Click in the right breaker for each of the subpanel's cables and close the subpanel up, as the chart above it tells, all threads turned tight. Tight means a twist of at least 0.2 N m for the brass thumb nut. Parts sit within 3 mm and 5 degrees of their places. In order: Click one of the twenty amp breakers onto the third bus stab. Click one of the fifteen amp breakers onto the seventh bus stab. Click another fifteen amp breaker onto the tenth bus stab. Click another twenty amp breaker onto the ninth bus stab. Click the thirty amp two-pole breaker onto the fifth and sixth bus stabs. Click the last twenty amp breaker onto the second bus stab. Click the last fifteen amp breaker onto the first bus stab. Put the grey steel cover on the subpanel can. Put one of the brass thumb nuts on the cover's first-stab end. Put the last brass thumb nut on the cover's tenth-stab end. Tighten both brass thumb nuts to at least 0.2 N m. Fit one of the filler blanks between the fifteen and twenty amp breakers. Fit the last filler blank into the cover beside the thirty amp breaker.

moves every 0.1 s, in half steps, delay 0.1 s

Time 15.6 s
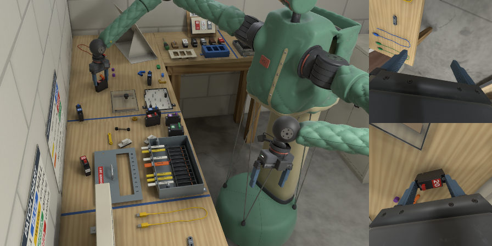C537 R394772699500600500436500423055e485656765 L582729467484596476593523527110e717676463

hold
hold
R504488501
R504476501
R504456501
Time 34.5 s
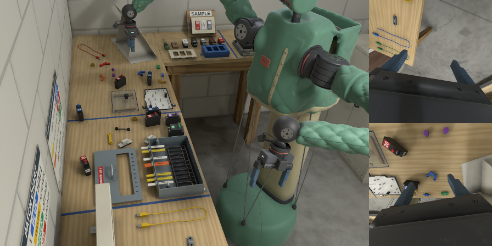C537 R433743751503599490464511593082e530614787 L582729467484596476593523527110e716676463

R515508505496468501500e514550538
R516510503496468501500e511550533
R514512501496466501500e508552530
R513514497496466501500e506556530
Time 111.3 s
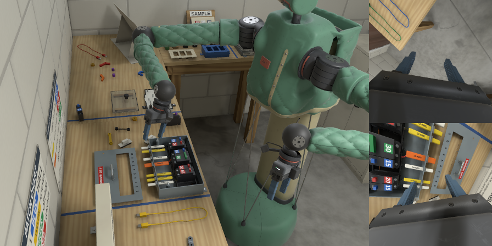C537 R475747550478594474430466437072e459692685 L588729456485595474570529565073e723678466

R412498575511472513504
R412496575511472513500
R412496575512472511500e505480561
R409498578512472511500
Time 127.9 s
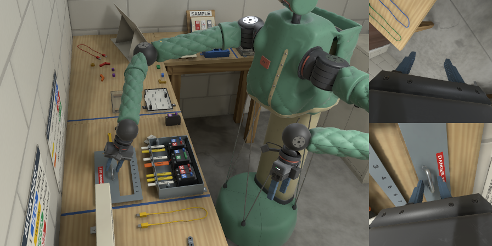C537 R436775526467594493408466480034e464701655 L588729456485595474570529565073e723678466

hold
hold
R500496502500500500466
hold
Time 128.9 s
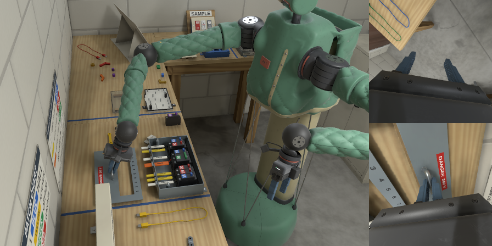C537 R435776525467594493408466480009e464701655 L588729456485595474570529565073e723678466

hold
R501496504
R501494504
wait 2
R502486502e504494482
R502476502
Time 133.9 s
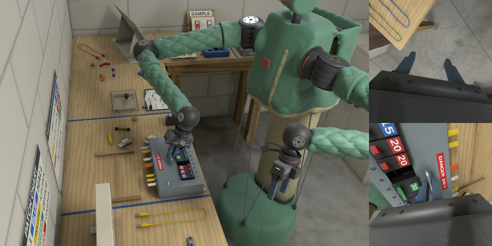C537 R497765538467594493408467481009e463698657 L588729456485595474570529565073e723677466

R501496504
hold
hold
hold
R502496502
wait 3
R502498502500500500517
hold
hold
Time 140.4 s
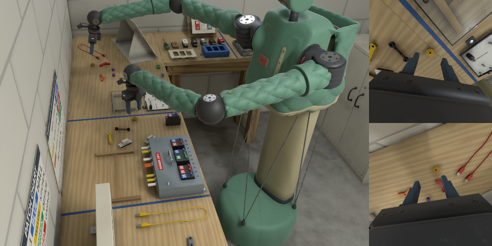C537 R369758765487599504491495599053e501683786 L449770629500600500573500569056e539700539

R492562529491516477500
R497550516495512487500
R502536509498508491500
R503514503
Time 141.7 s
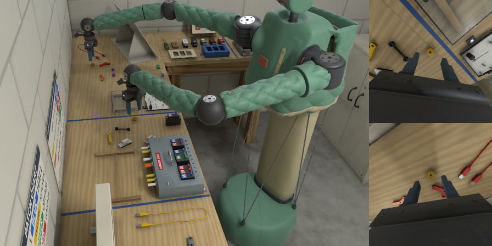C537 R367770768500600500500500600053e493687777 L450770628500600500572500569056e539700538

hold
L502506500500502500500
L502516500502504500496
L502530500502506500500
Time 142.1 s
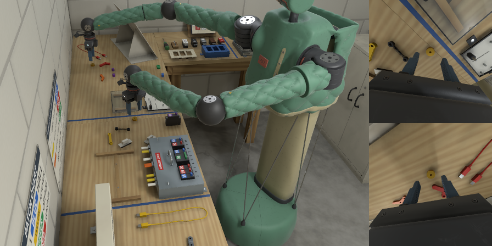C537 R367770769500600500500500600053e493687777 L449772629500600500574500568056e539701539

L502538498500506500492
L502542500
L504538501
L504528499
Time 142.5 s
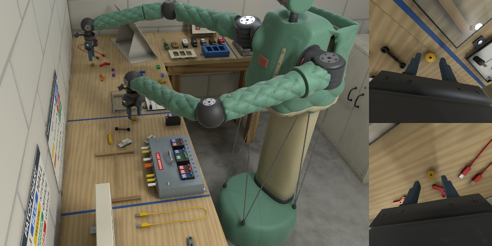C537 R367770768500600500500500600053e493687777 L449781629500600500575500566048e539706540

L502516498
L502504498
hold
L502498498500500500471
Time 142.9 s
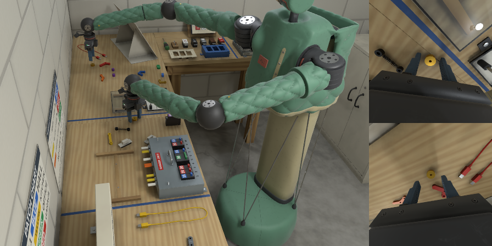C537 R368770768500600500500500600053e493687777 L449783629500600500575500566048e540707540

hold
hold
L504496501
hold
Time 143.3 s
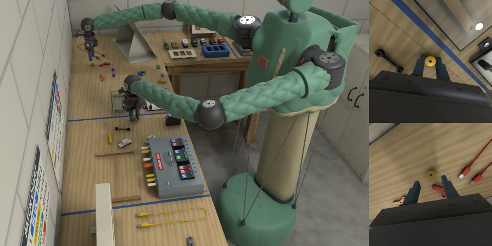C537 R367770768500600500500500600053e493687777 L449783628500600500575500566026e540707540

hold
hold
L502496498500500502490
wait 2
L504486501502498500500
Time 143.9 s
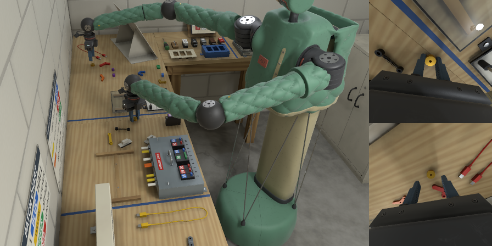C537 R368770768500600500500500600053e493687777 L449783628500600500575500566026e540707540

L504474499502494500500
L503452497501484504500
L502434492502474509500
L503418486504460517500
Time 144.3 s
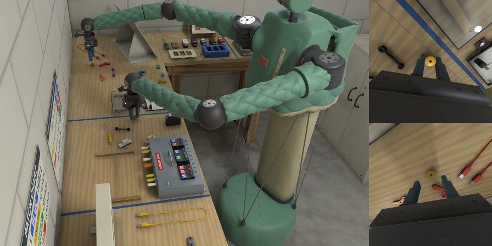C537 R367770768500600500500500600053e493687777 L449779628499600501572500570026e540705539

L507416477507452522500
L510416463512448527500
L515426452514448530500e533494434
L518436436516446528500
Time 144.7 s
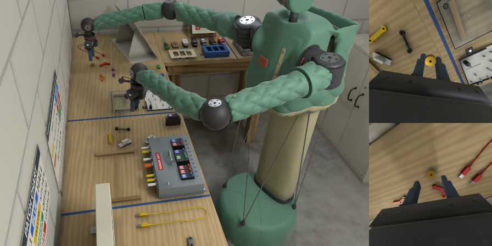C537 R368770768500600500500500600053e493687777 L450763624483599503546505589026e544698527

L522448427517446524500
L529460414517444516500
L535470409517442508500
L538482404518440502500
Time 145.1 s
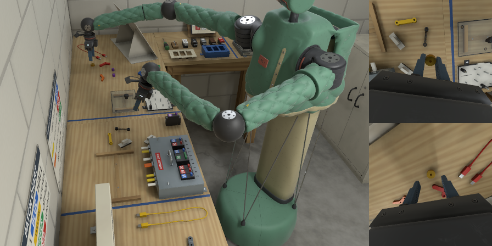C537 R368770768500600500500500600053e493687777 L455751606464593503502497600026e558699505

L538490402516442500500
L541496400517442498500
L541496400517440498500
L541498399516440500500
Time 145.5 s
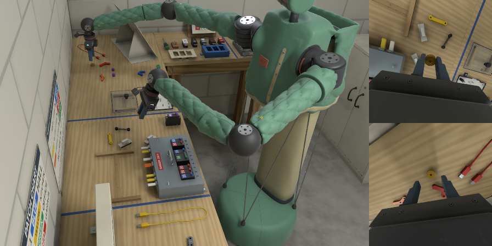C537 R368770768500600500500500600053e493687777 L463750586464593500461485591026e571704492

L539496400516442500500
L541498400516442500500
L542498397516438500500e561520458
L541498400516440502500
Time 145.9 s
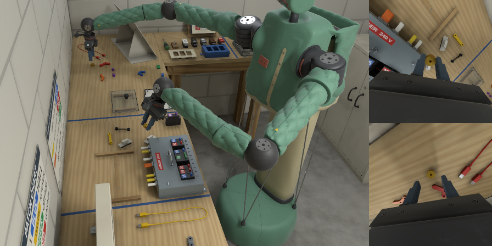C537 R368770768500600500500500600053e493687777 L470750567465594496430476568026e582708483

L539498398516440502500
L541500400516440502500
L540496402516442502500
L543498401517440498500
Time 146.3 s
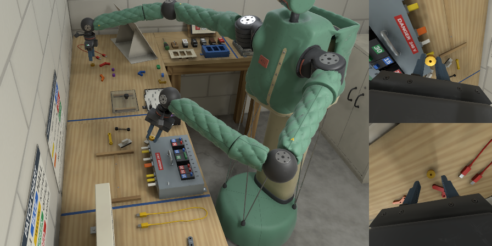C537 R368770768500600500500500600053e493687777 L477750547466594493409470529026e597712475

L543498401516442491500e544508479
L541502407518444484500e532502485
L542502413517444479500
L543506415518444475500
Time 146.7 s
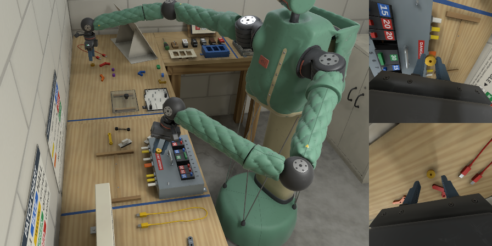C537 R368770768500600500500500600053e493687777 L487750524477597492405476481026e611714468

L541512419516448475500
L538518422513448476500
L533524436510452482500
L524522456507466489500
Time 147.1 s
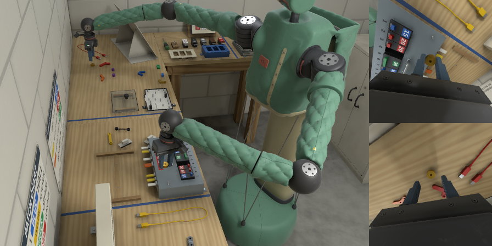C537 R368770768500600500500500600053e493687777 L494754508496600498417496444026e616716466

L516518473503478495500
L509508488500488498500
hold
hold
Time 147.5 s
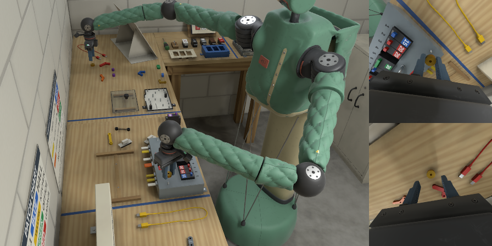C537 R368770768500600500500500600053e493687777 L497757503500600500426500433026e618717466

hold
L502504500
L502512498
L502524498
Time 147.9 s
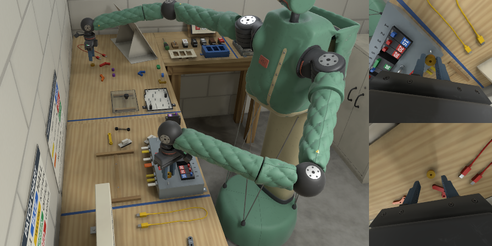C537 R368770768500600500500500600053e493687777 L497758503500600500426500433026e618717466

L502530498
L504528499
L504522499500500502500
L502518498
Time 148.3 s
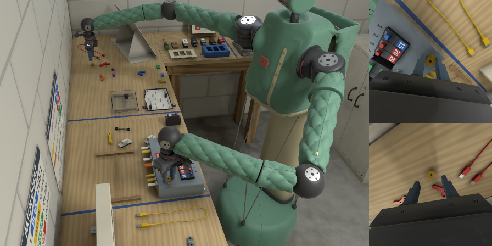C537 R367770768500600500500500600053e493687777 L497764503500600500426500433026e618720467

L502516500
L502510500
L502506500
hold
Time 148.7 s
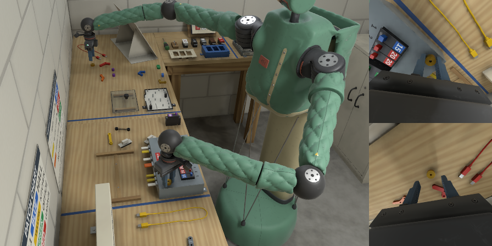C537 R368770768500600500500500600053e493687777 L497768503500600500426500433026e619722467

hold
hold
R502504498500504500500
R502512500500506500500
R502526502500508500500
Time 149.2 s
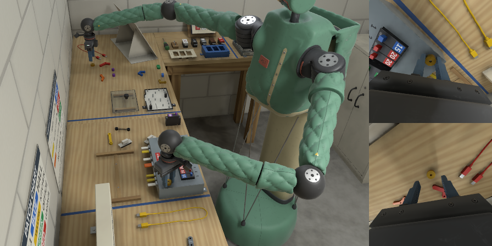C537 R367771768500600500501500600053e492688776 L497768503500600500426500433026e619722467

R502536502500510500494
R502540498
R502536498500502500493
R504526501
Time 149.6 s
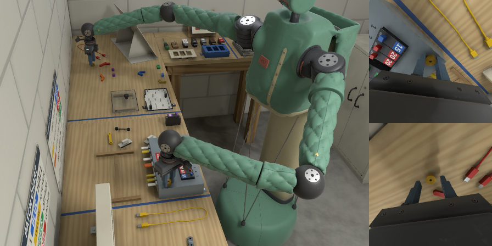C537 R367780769500600500506500600046e491690774 L497768503500600500426500433026e619722467

R502514500
R504504499
hold
hold
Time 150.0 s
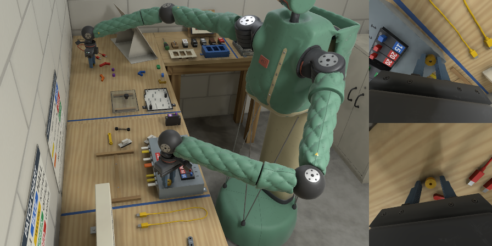C537 R367783769500600500506500600046e490692773 L497768503500600500426500433026e619722467

R502496500500500500472
hold
hold
hold
R504494499
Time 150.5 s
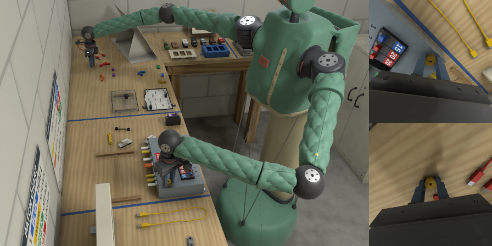C537 R367783769500600500506500600024e490692773 L497768503500600500426500433026e619722467

hold
hold
R502494498500500502490
hold
hold
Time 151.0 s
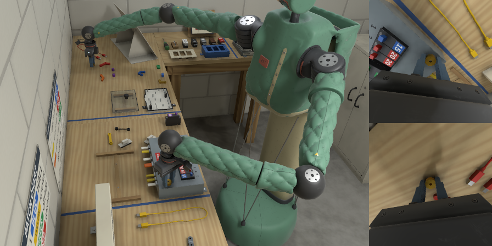C537 R367783769500600500506500600024e490692773 L497768503500600500426500433026e619722467

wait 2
R504486499
R504472499502494502500
R505448497503484507500
R506426493506474512500
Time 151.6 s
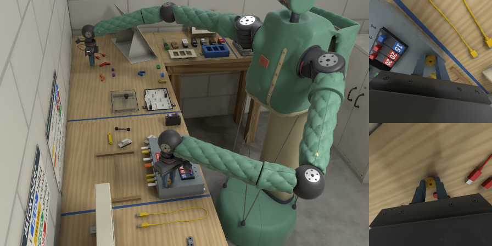C537 R367778769498600501501499600024e492690776 L497768503500600500426500433026e619722467

R508410483510462519500
R512404472515452526500
R522410458520448531500
R529422443522448531500
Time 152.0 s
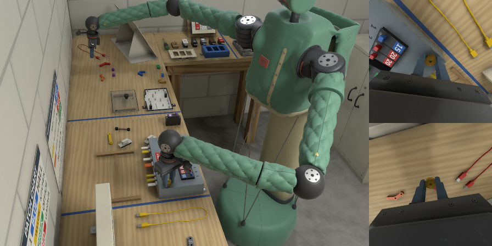C537 R369760763479598508471486595024e503683788 L497768503500600500426500433026e619722467

R537440426521448525500
R546452414519446517500
R554468405519444506500
R559478401518444500500
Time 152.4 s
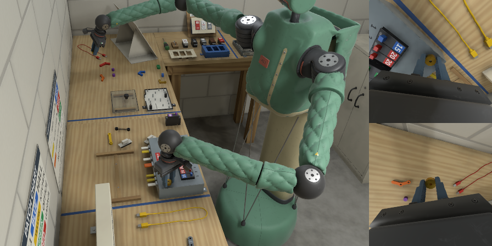C537 R377751749463592511445469578024e511680794 L497768503500600500426500433026e619722467

R560490397518444494500
R562494399516444491500
R562496397516444491500
R562496397516444493500
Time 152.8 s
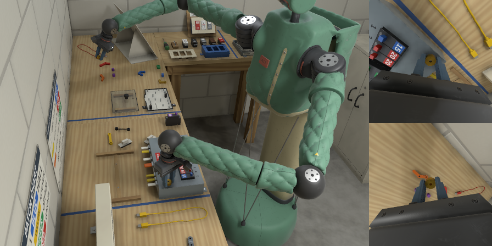C537 R389749728463593508418464545024e513679796 L497768503500600500426500433026e619722467

R562498395516442493500
R564498395515442495500
R562498397515444495500
R562496397515444495500
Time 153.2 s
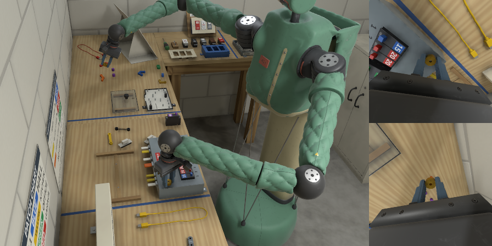C537 R403750704464593503407464499024e510680793 L497768503500600500426500433026e618722467

R562496395515442495500
R562496397515442497500
R561496399515444497500e457510462 Le488504506
R562498397515444497500
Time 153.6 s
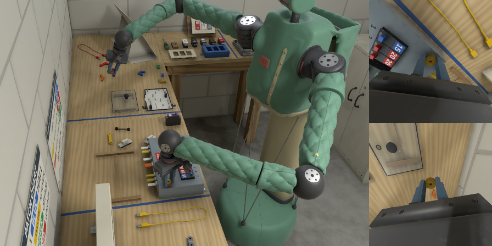C537 R413750685466594500413468462024e505682789 L497768503500600500426500433026e618722467

R566494390515438499500
R566496390515440499500
R563498399513444499500
R562498397513442499500
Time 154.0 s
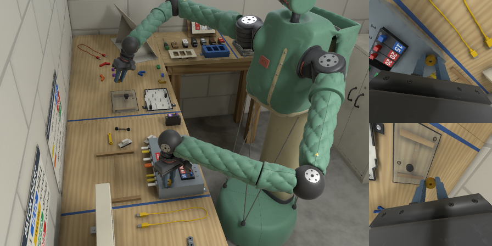C537 R428750661468595495440476424024e495684779 L497768503500600500426500433026e618722467

R562496397512442501500
R562496395512442501500e442512428
R562496397512442503500e443508424
R564496396512440503500
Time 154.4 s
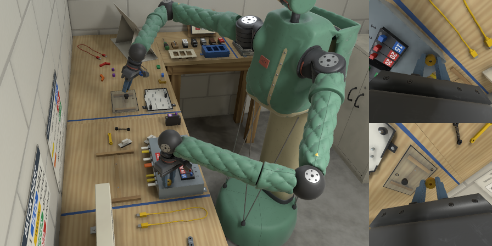C537 R440750639470595491477484404024e485686767 L497768503500600500426500433026e618722467

R564496397511442505500
R562496397511444505500
R565496394511442505500
R564496396509440504500e450506401
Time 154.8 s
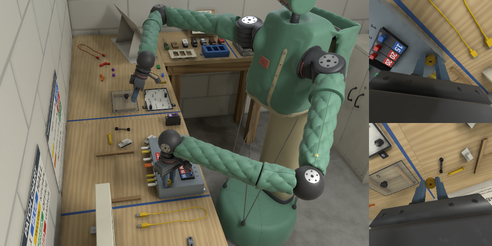C537 R453750618472595487519492402024e475689751 L497768503500600500426500433026e618722467

R561496399510442502500
R564498397512442501500
R565502400515442495500
R565502404519444490500
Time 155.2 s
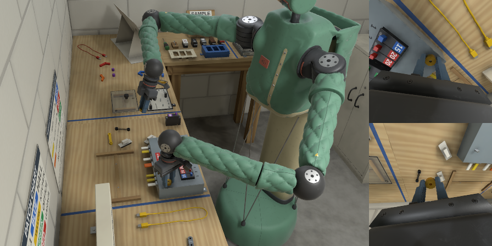C537 R465750597478596485557500418024e466690731 L497768503500600500426500433026e618722467

R566504404522442484500
R566510408525442481500e469504362
R559520419522446482500e478506368
R550524431516452485500e486510386
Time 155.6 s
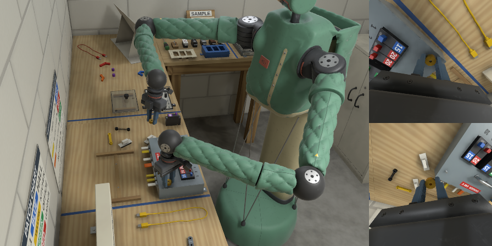C537 R478753578494600495585502448024e460690705 L497768503500600500426500433026e618722467

R535524453510466490500e493518421 Le491502504
R521518472505478495500e498514446
R510510490500488498500e500510471
R504502499e501510488
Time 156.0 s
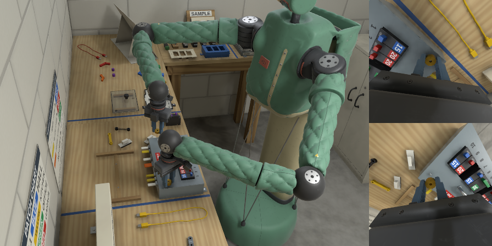C537 R483757571500600500593500464024e459691695 L497768503500600500426499433026e618721467

L502500500
hold
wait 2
R502498502
R502500502
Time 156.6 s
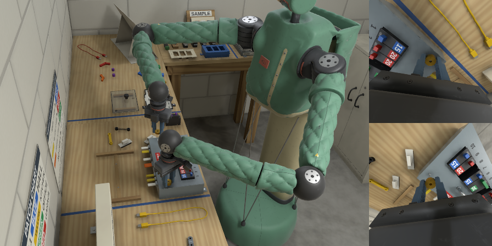C537 R483757571500600499594500465024e459692695 L497768503500600500426499433026e618721467

hold
hold
hold
R502502502502500500500
R501510504
